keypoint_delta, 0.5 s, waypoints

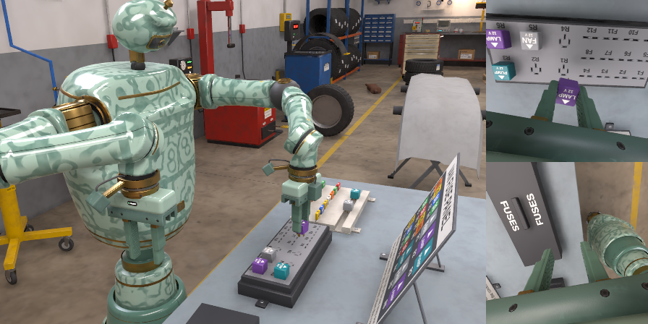R -180 397 679, -1 100 1, -92 -1 39, 40. L 127 489 959, -1 100 1, 59 0 81, 27. Base. Camera 618, -1 32 95, 100 3 0

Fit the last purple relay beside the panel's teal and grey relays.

R500500500500500500500500500 L469540450483499479520499519 B500500500
